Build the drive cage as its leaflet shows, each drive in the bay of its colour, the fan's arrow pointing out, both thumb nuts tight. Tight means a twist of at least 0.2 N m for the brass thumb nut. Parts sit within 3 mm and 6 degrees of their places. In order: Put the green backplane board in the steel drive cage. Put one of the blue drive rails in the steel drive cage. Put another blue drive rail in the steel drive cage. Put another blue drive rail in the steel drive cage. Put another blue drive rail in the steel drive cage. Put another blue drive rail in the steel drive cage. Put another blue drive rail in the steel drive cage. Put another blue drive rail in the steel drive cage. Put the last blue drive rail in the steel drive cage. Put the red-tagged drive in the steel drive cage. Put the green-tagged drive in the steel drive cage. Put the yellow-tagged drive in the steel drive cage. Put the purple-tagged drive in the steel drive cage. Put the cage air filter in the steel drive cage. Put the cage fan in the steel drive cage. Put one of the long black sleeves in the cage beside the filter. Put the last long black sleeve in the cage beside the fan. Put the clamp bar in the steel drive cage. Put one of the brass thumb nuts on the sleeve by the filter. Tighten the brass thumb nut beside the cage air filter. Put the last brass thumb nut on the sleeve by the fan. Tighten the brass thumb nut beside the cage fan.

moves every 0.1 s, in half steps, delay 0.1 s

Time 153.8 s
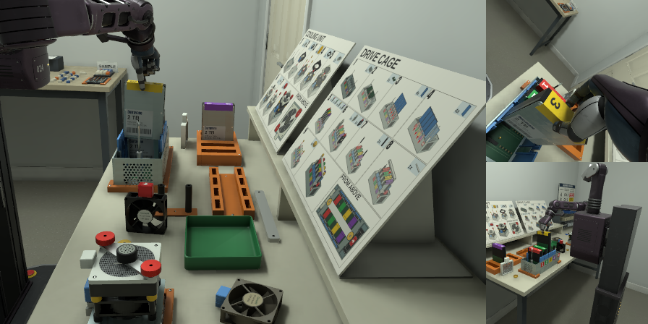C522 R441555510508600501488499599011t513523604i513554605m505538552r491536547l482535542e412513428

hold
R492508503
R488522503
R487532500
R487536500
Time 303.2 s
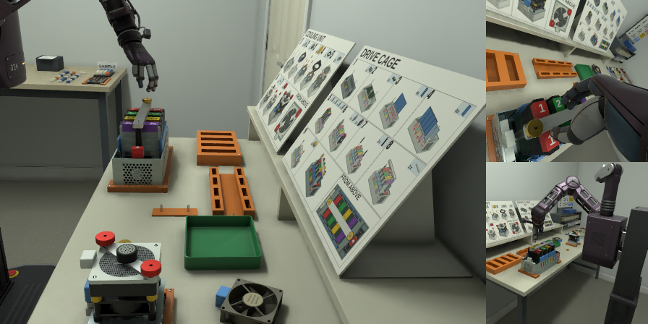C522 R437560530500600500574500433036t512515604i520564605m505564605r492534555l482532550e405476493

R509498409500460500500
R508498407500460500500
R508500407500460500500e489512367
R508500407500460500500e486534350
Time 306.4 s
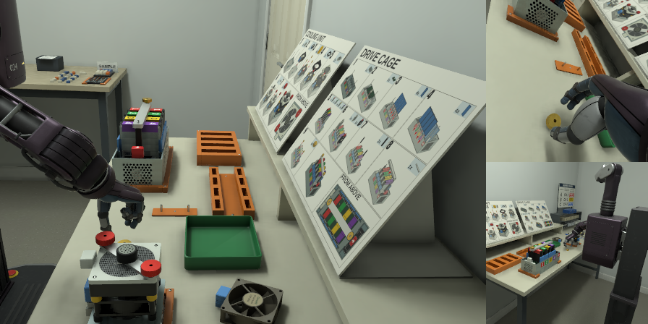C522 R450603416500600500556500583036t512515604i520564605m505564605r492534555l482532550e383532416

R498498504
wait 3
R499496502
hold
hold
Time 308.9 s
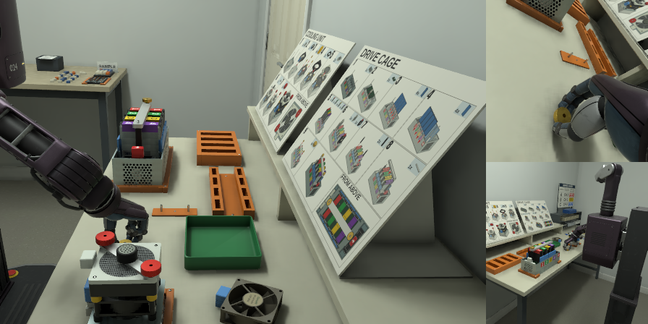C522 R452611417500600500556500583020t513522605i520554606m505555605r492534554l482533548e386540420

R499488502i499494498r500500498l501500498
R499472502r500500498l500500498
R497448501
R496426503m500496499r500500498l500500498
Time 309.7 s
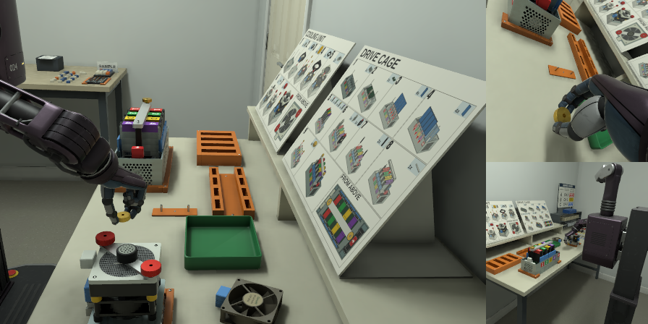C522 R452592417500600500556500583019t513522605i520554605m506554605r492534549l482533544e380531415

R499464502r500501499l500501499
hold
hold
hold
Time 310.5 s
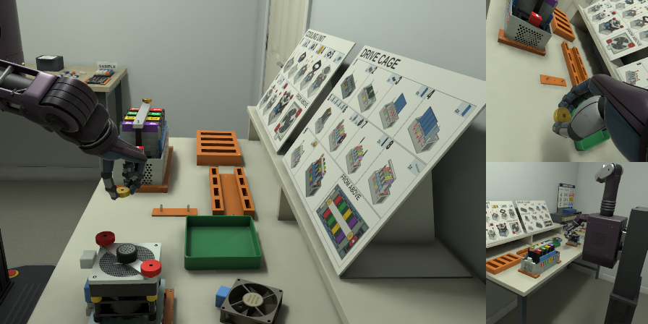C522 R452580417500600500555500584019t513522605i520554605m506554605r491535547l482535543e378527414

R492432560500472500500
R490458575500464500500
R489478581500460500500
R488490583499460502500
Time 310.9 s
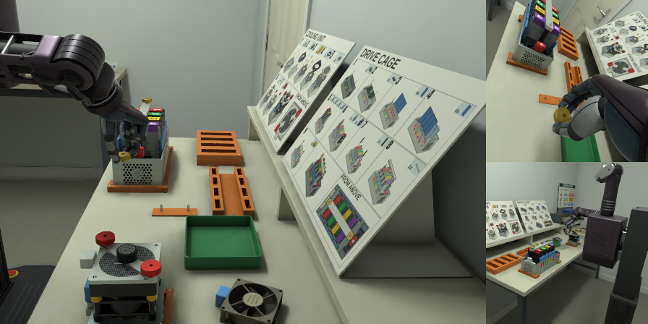C522 R450568430501600500536500593019t513522605i520554605m506554605r491535547l481535543e379525414

R489494581501460503500
R488494583502460501500
R487494580502460501500
R487494580500460500500
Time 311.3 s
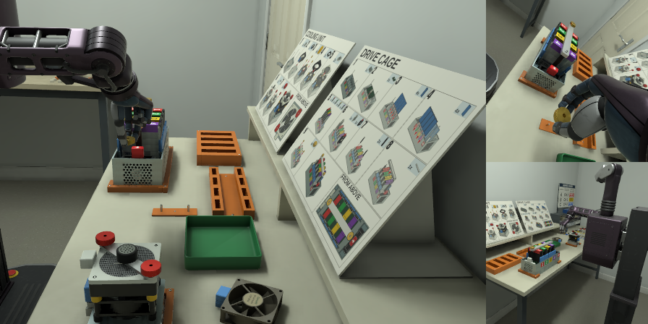C522 R448567446500600500509500600019t513522605i520554605m506554605r491535547l481535543e384524417

R489492581500460500500
R488494583500460500500e537470526
R489494581500460500500e539470529
R487494580500462500500e538472531
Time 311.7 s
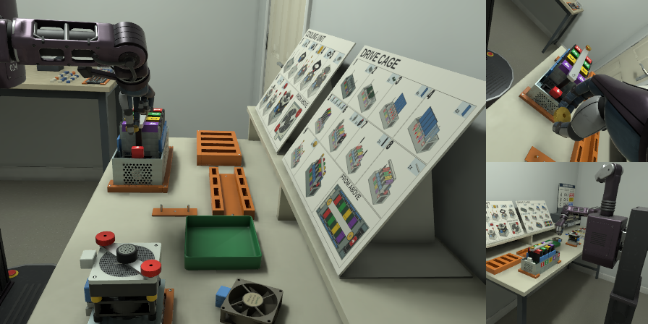C522 R446566463500600499478501597019t513522605i520554605m506554605r491535547l481535543e392519422

R487494580502462501500e540474536
R489494581502460501500e540476541
R488494578500462500500e544472547
R488494574500464500500e537476544
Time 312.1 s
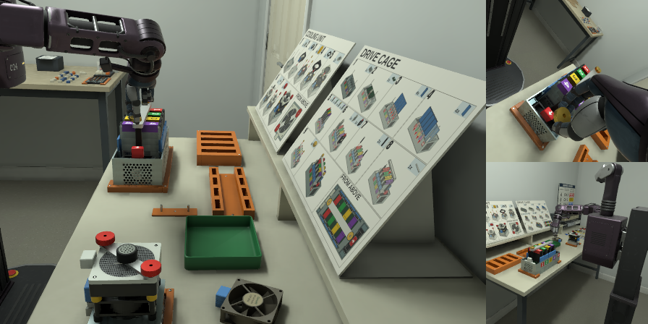C522 R444565477500600500455500589019t513522605i520554605m506554605r491535547l481535543e400513430

R489494561500470500500e532476541
R491498547500478500500e524484533
R495508529500488500500e515496520
R496518514502494501500e509506509
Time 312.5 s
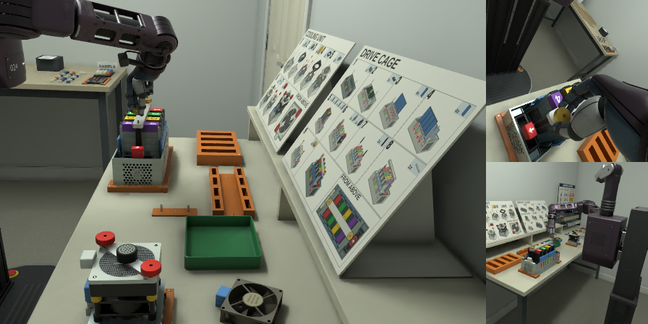C522 R442565489500600500439500579019t513522605i520554605m506554605r491535547l481535543e405510437

R497516505e504508502
R498506504501498498500
hold
hold
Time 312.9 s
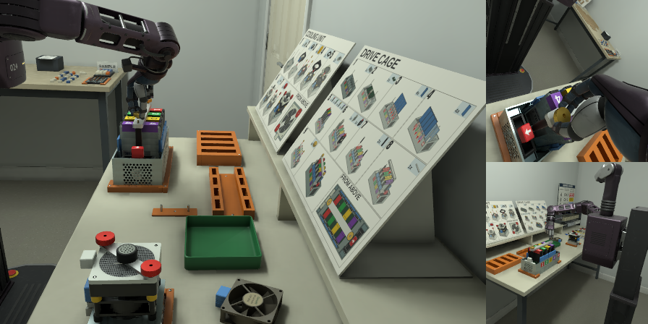C522 R442568490500600500437499578019t513522605i520554605m506554605r491535547l481535543e406511437

R497498501
Ri500496499r500501500
hold
R497500501
hold
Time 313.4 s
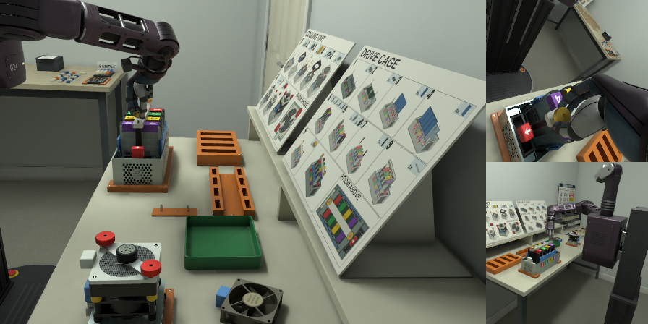C522 R442568489500600501437500578019t513522605i521554606m506554605r491536547l482535543e406511437

hold
R497498501
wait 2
R496502503497500501500
R495504502
R495506502
R497508501
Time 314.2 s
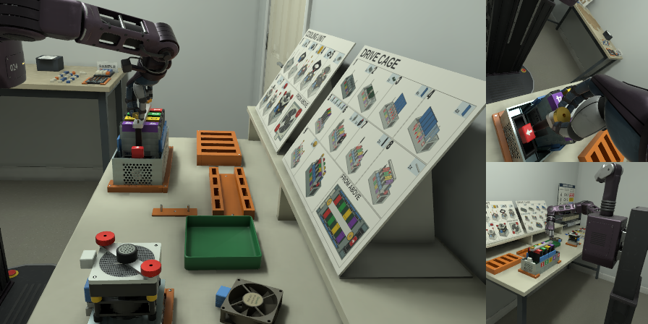C522 R442569489499600499437500578019t513522605i521554606m506554605r491536547l482535543e406511437

R499508502
R499508502500506500500
R496504503500530500500
R497502501500556500500
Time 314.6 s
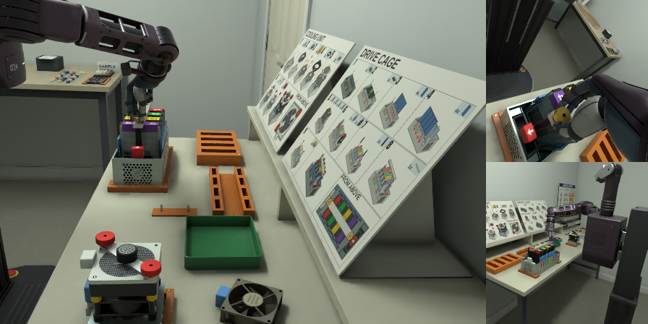C522 R442570490499600499448500585019t512523605i521554606m506555606r491536547l482535543e405512436

R497498501500572500500
R497498501500570500500
R497498501501546498500
hold
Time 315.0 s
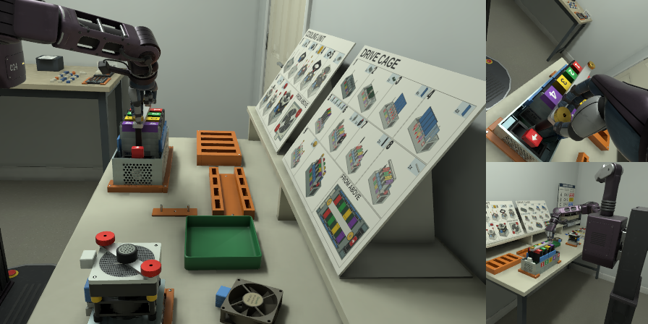C522 R442570489499600500483500599019t511523605i521554606m506555606r491536547l482535543e398512428

R499500502500504500500
Rt503509498i499495499m499494498
hold
R497498501498522499500t504514496i498492498m499492497
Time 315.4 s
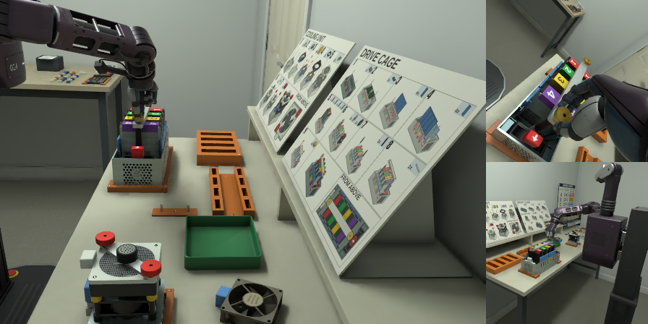C522 R442570489499600500485500599019t512523605i521554606m505555606r491536547l482535543e398512428

R497500501498562499500t504518494i498490497m500491496
R497500501498588499500t503518494e453496463
R497498501501594498500t502519494i498489497m500490497
R497498501501592498500m500490496
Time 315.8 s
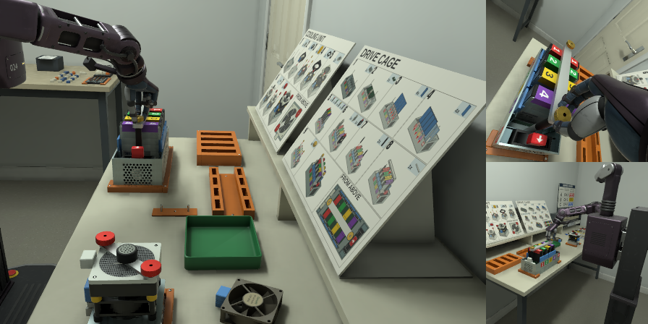C522 R442570489499600499535502594018t513524604i521554606m505555605r491536547l482535543e390511422

R496498503501588498500e478500485
R496500503500586500500e489526486
R497500501500592500500
R497500501498600499500
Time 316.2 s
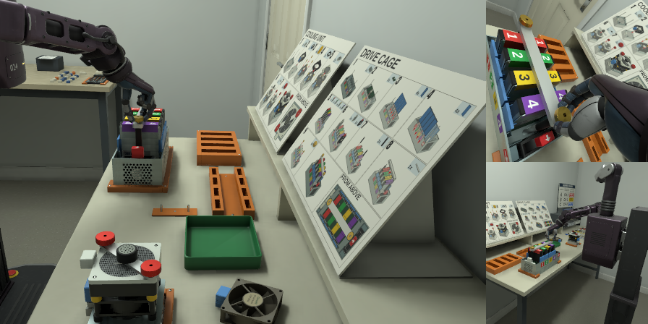C522 R442570489498600500582502557018t512524604i521554606m506555606r491536547l482535543e388512420

R497498501499606497500
R497500501499608497500e557474553
R496500503498608499500e566446575
R498500504497608501500e567416602
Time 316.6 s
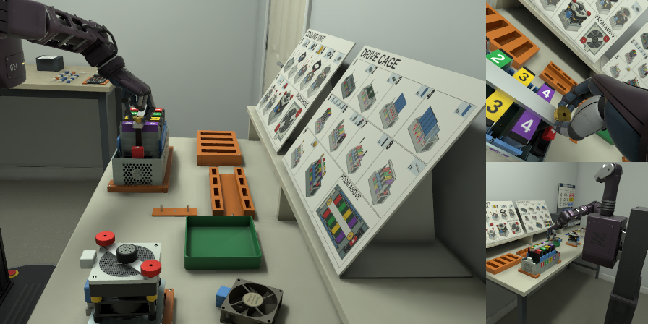C522 R442570490499600500599501487018t512524604i521554606m506555605r491536547l482535543e398507430

R497500501497608501500e557398624
R497498501496608498500t504517494e543398635
R497498501496584498500t502508498i499495499m499495499e525426611
R497498501496548500500t499500500i500501500m500501500e511460567
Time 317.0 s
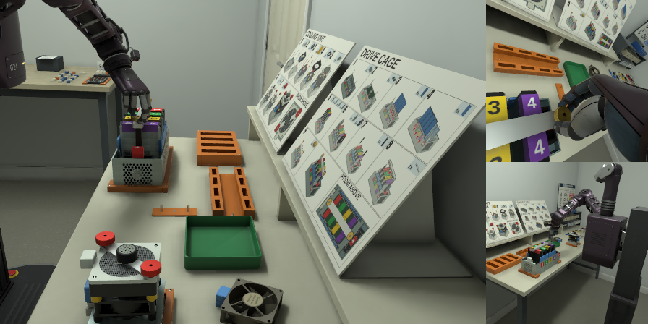C522 R442570490500600500568500427018t513524604i521554606m505555606r491536547l482535543e407489453

R498498499497492501500t500498500i500502500m500502500e492472518
R498500499499436502500t500496500i500504500m501504500
R496500500502400501500t500492499i500510499m500508499r500499502l500499502e460518411
R495500502502388501500i499508499m500506499r500498503e454564372
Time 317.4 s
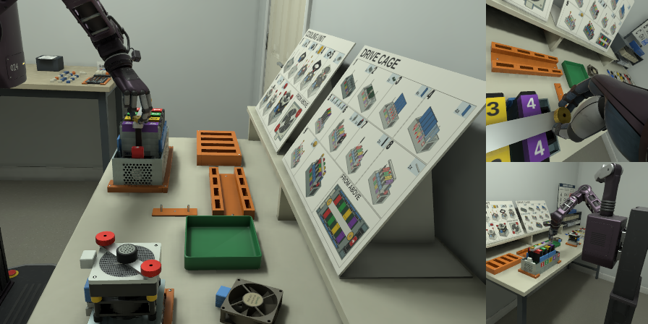C522 R442570490499600500587501451028t512519604i521559606m506560606r491536548l481535543e403487448

R497498501500388500500t500497500i499504499m500503500r500498506l501498504e444596364
R500498500500388500500l500500503e438610378
R499498502501388498500i500499500r500500503l501499504e436602402
R500498500501392498500r500500502
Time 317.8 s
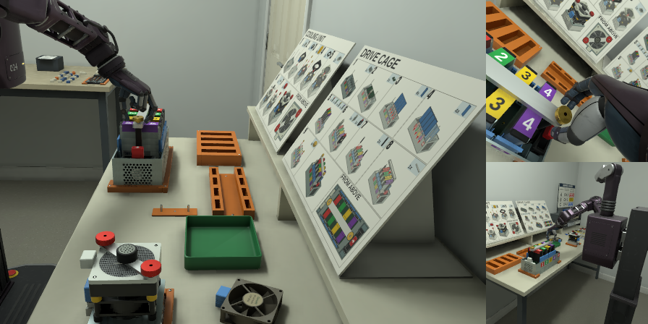C522 R441570490498600499597502526035t512515604i520563605m506563605r491534553l482534548e392506425

R500500500501398498500r500500502l501499502
R502498501503404499500e481528480
R502498501503408499500l500500501e498544490
R502498501502406501500e512548499
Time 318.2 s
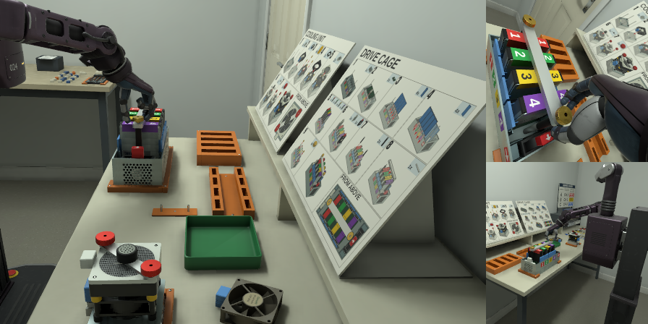C522 R441570489499600498559502581035t512516604i520563605m506563605r491534555l482533550e388513420

R500498500502400501500t500502500i500498500m500497500
R501498503502394501500t500505500i500495500m500494500
R500498504502390501500
R498500504502388501500t500504500i500495500m500494500
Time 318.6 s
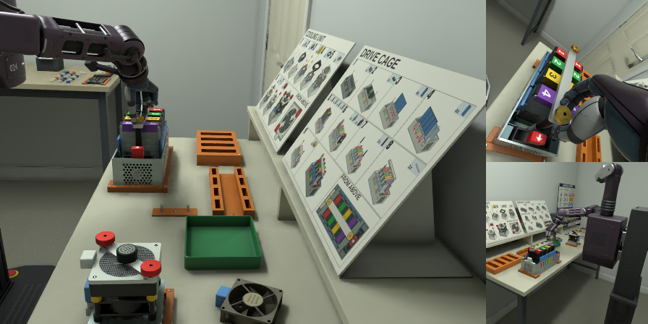C522 R442570489499600499492501600027t512519604i520559605m506558606r491534555l482533550e396519425

R498500504502388501500t500504500i500495500m500494500e563492564
R498500504500416500500t500504500i500495500m500499499e547478555
R499498502498458499500t500499500i500495500e526474534
R498498499498516499500t501505499i499498500m500496499
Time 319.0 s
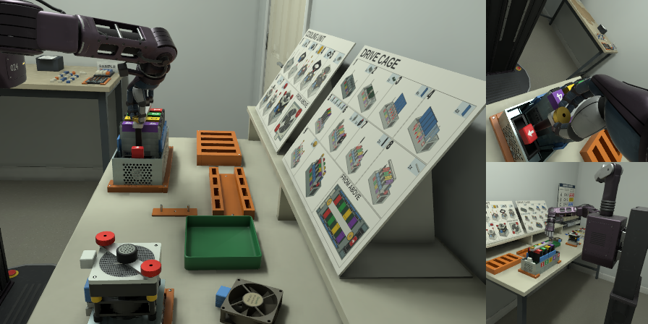C522 R442570490499600500439500579022t512521605i521555606m506556605r491534555l482533550e406516436

R496498498498568499500t501511497i499495498m499493498r500500498l500500498e459486456
R496500498499602497500l501500498
R497500501499612497500t502512497i499494498m499493497r500500497
R497498501501608498500t502513497i499493498m500491497l501500498e438486449
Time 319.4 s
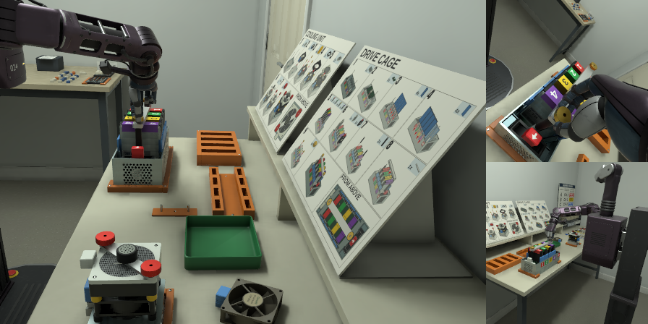C522 R442570489500600498492502600019t512523604i520555605m505555605r491534553l482533548e396514426

R497498501503602499500t503514496i498492498r500500498
R497498501501596498500t502516495i498491497m500490496r500500498l500500498
R497498501500594500500m500489496r500500498l500500498e472500480
R496500503500592500500r500500498e486520487
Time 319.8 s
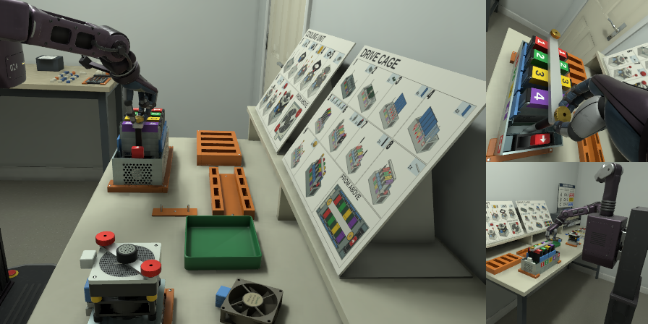C522 R442570489499600498557502582018t512524604i520555605m505555605r492534551l482533546e388511421

R496500503501596498500r500500498l500501498e499532493
R497498501499602497500
R497498501499608497500
R498498504499612497500t502515496r500501498l500501499e557476549
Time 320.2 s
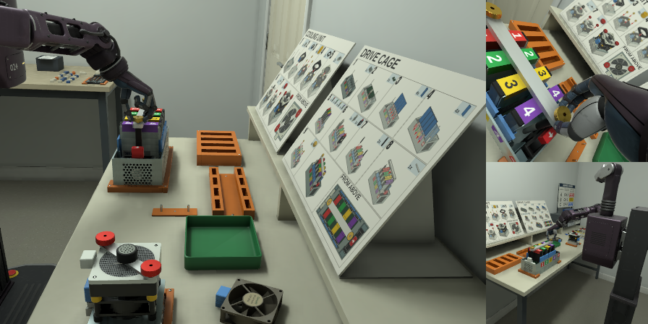C522 R442570489498600499596502528019t513524604i520555605m506555605r492534549l482534544e392514422

R498498504501616498500e567446573
R497500505499614497500e569400603
R496498503497614496500e560376632
R497498501496612498500t501514496i499492498m499491497r500501500e544384642
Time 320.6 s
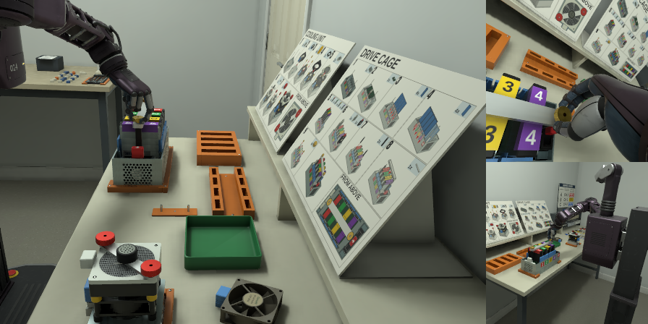C522 R442570490499600500588501452019t513524604i520555605m506555605r492535547l482535543e405498441

R497498501496586498500t501506498i499496499m500496498e524422610
R497498501498544499500t500499500i500501500m500501500r500499500e507460561
R498498499500486500500t500498500i500503500m501503500r500499500e489474510
R497498501500432500500t500496500i500505500m500504500
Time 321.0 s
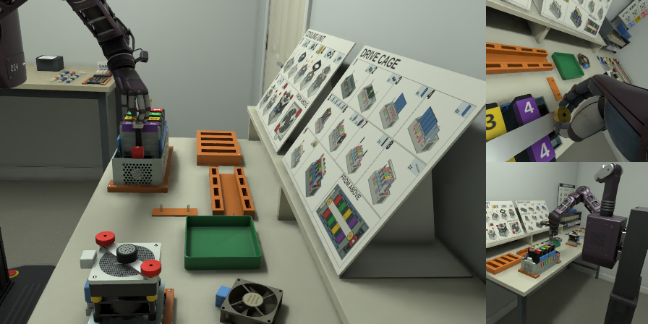C522 R442570489499600500568500426023t513521604i520556605m506556605r492534548l482535543e407487455

R496498503500398500500t500494500i500507500m500507500r500500502l500499502e462524407
R496500503502390501500i500504500r500500505l500499503e453568370
R497500501502386501500t500497500i500502500e442600360
R499498502503386499500r500500502l501498503e432606376
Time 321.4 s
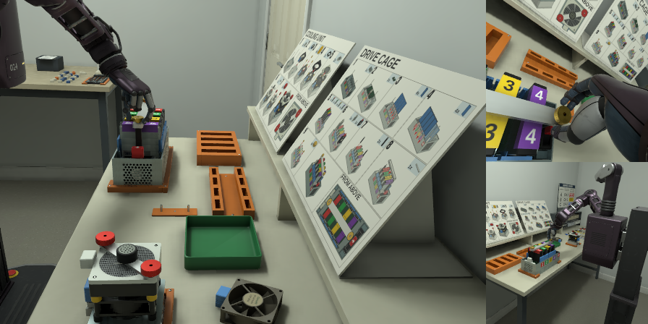C522 R441570490498600499600502490034t512516604i520562605m506563605r492534552l482534546e398497434

R499498502501390498500r500500502l501499503e438598410
R499498502501394498500l501499502
R500498500503400499500r500500502
R502498501503404499500r500500502l500500501e483524483
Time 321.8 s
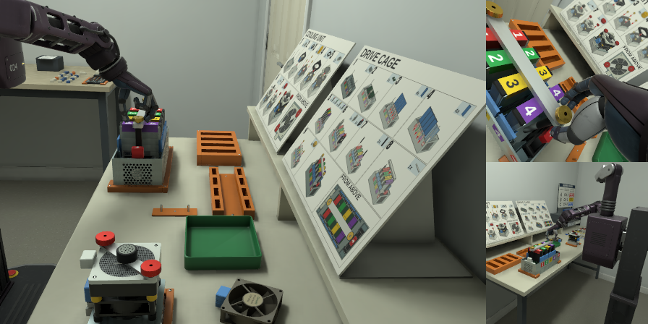C522 R441570489498600498580502560034t512516604i520562605m506563605r492534554l483532548e388510421

R504498502503408499500l500500501e498538490
R501498503502406501500e516546503
R499498502502402501500t500503500i500497500m500496500l500500501
R498498504502394501500t500505500i500496500m500495500
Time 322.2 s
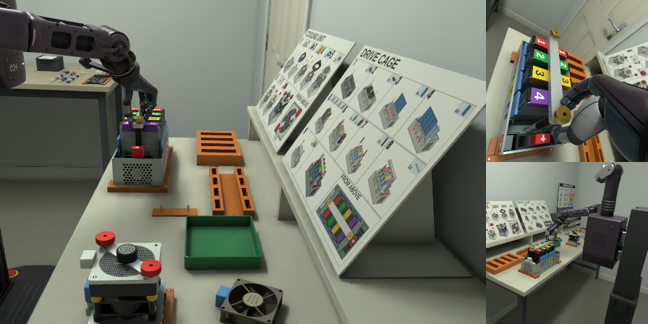C522 R442570489499600498528502596033t512516604i520562605m506562605r492534555l482532550e391517422

R498500504502388501500i500495500m500495500
R498500504502388501500t500504500i500496500m500495500e562508556
R498500504502390501500t500504500i500496500m500495500e565488568
R499498502500420500500t500504500i500495500m500499500e547476555
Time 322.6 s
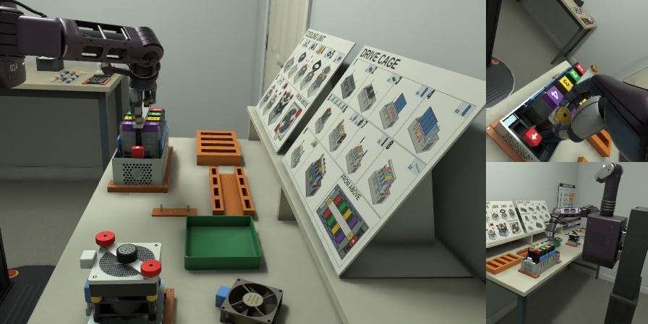C522 R442570490499600500446500584022t513521605i520556605m506556606r492534555l482532550e403518432

Rt500499500
R497498501498522499500t500502499i499499500m500497499e488488488
R497500501498570499500t500510498i499496499m500494498r500500499l500501499
R498498499500568500500t501516496i499494498m499492497r500500497l501500498e461490460
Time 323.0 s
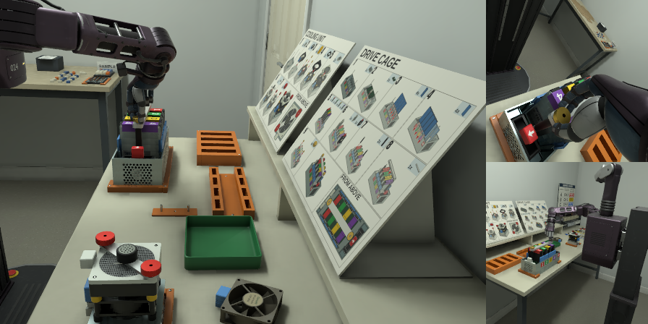C522 R442570489499600499464500593020t512522604i520555605m506555605r492534555l482533549e402516432

R497498501501536498500t502518494i499492497m499490496l501500498
Rt503517495l501500498
Rt504515496r500500498l500500498
Rt503515496m500491497r500500498l500500498
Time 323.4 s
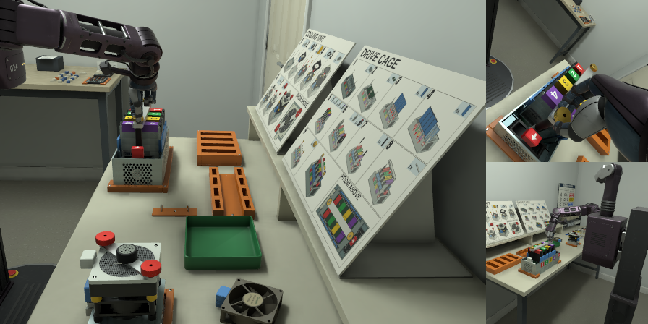C522 R442570490500600499472500596019t512523604i520554605m505555605r492534552l483533547e400515429

R499498502500516500500r500500498l500500498
R498498499500556500500r500500498l500500498
R498498499498590499500
R497498501500602500500i498492498r500500498l500501498e446480459
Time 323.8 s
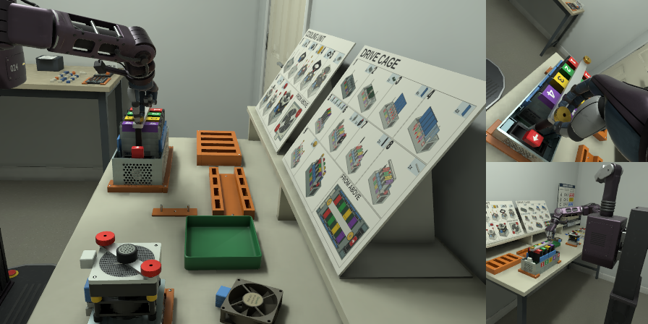C522 R442570489499600499505501600018t512524604i520554605m505555606r492534550l482533545e394514425

R497498501501596498500t503517495i498491498m500490496r500501498
R497498501501592498500e466490478
R496500503500588500500l500501499e481514484
R496500503500590500500i498490497m499489496r499501499e493528490
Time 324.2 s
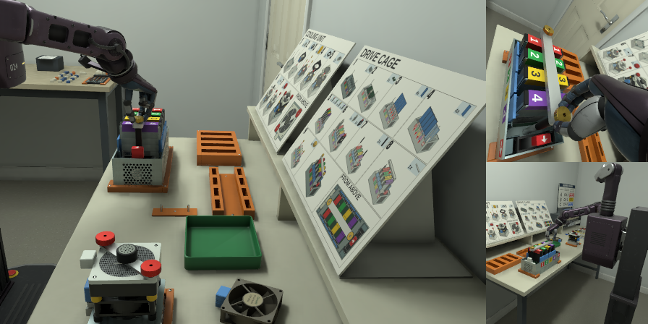C522 R442570489499600499563501577018t513524604i520554605m506555606r492535548l482534543e388512420

R497500501498598499500
R497498501499606497500
R497498501499610497500
R499500502499612497500e564466561
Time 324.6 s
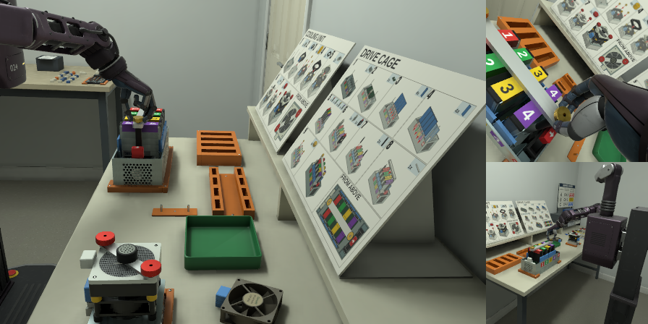C522 R442570490499600500600501508018t513524604i520555606m505555606r491535547l482535543e393514423

R498500504498614499500e572428587
R496500503497614501500e567384622
R497498501496612500500e551376641
R498498499496604498500t501511497i499493498m500493497e535400633
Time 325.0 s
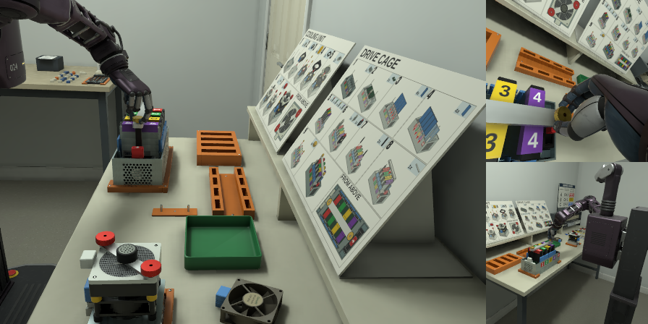C522 R442570490499600501583502444018t513524604i520555605m504554606r491535547l482535543e406495445

R497498501496566498500t500503500i500498500m500498500e518446585
R498498499498516499500t500498500i500502500m500501500e499468539
R496498498497456501500t501497500i500504500m500503500
R496498500499414502500t501494500i500507500m500507500r500500501l500500501
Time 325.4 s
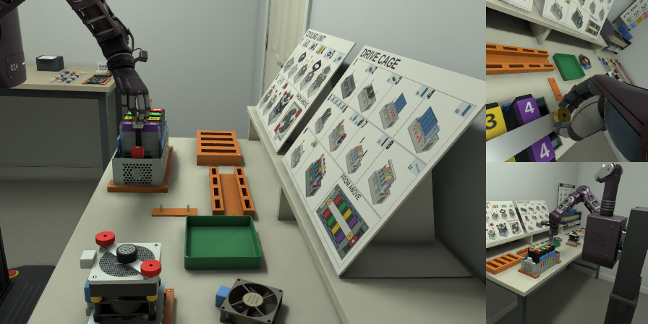C522 R442570490499600500573500432023t513521605i520557606m504556606r491535547l482535543e406487454

R496500503500394500500t500493500i500507500m500508500r500500503l500500502e458544388
R498500504502388501500t499496500i500504500m501505500r500499503l500499502e450588366
R499500502500388500500r500499505l501498504e439608366
R500498500501388498500r500499504l500500503e433606389
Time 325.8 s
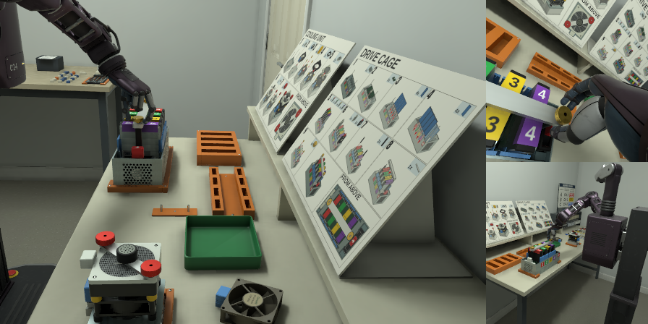C522 R441570490498600499600502499035t513516605i520563606m505563606r491534551l482533546e397500431

R499498497501390498500r500499504l500500503e439580423
R498498499502394501500r500500502l500500502
R500498500502402501500r500500502
R504498502503408499500m500499500e491528487
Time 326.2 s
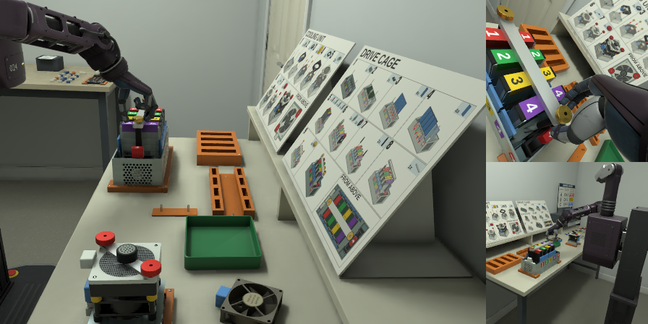C522 R441570489498600498575502566035t512516605i520563606m505563606r491534555l482533549e388510421

R504498502503408499500l500500501e505548494
R502500501502404501500
R499500502502396501500t500505500i500494500m500494500
R500498504502390501500
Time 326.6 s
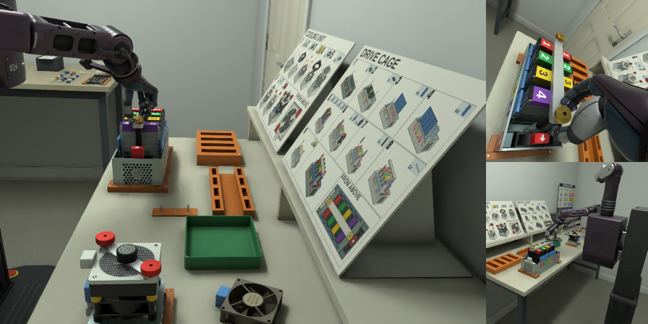C522 R442570489499600499518502598032t512517605i520562606m505561606r491534555l482533550e392517422

R497498505502388501500t500505500i500494500m500494500
R498500504502388501500t500505500i500493500m500493499e562504560
R498500504500404500500t500505500i500493500m500499499e555484561
R499498502500440500500t500501499i500497499m500498499e533476542
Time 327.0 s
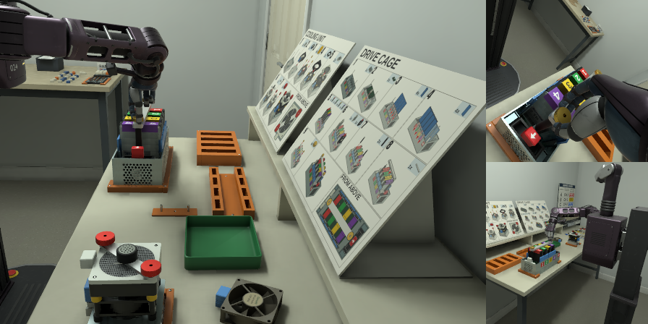C522 R442570490499600500442500582021t513521605i520554606m505556605r491534555l482533550e404518434

R497498501500490500500t501508498i499496498m500495498r500500499
R498500499498548499500t501515495i499493497m500492497r500500497l501500498e473486472
R498498499498590499500t501513497m500494498
R498498499499610497500t501514496i499493498m499493498
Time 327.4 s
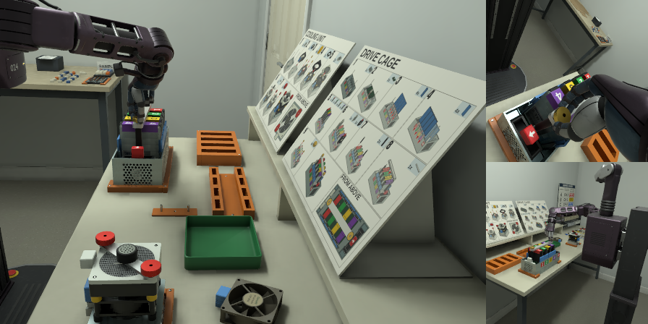C522 R442570489499600499466501594019t512523604i521554605m506555605r491534553l482533548e401515430

R497498501499612497500t502515496i498492498m499492497r500500498l501500498e437484446
R497498501501606498500t503516495i498491497m499490496r500500498
R497498501501598498500i498490497m500490496r500500498l500500498
R497498501501592498500r500500498l500500498e468496479
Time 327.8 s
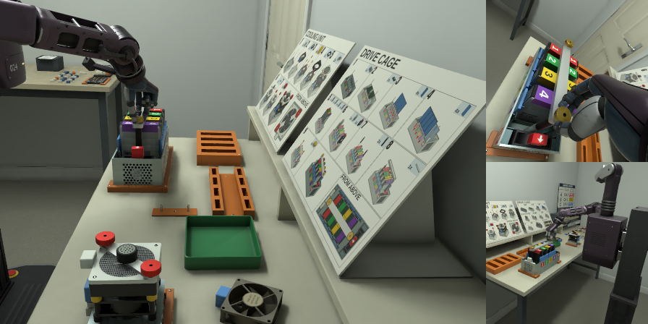C522 R442570489499600498544502590018t512524604i520554605m505555605r492534551l482533546e390512422

R497498501500592500500r500500498e479510484
R497498501501594498500
R497498501501598498500r500501498l500501498
R496498503499602497500
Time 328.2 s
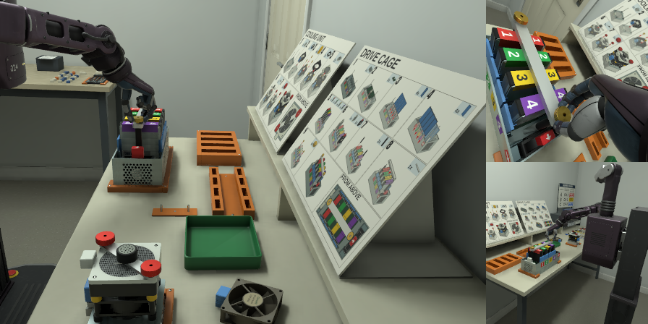C522 R442570489498600499586502551018t513524604i520555606m505555605r492534549l482534544e389512421

R499498502499606497500
R498498504499612497500e564466561
R496498503499614497500e570432588
R496498503498614499500t501515495r500501499l500501500e565400616
